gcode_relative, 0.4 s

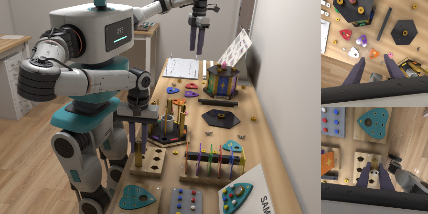R 339 -236 99, 0 0 -100, -97 -24 0, 25. L 350 390 287, -1 0 -100, 69 -72 0, 61. Base. Camera 691 -968 683, -31 83 -46, 93 37 4

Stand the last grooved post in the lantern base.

T1 G91 G1 X0.1 Y2.2 Z34.9 A0.0 B0.0 C0.0 S18.8
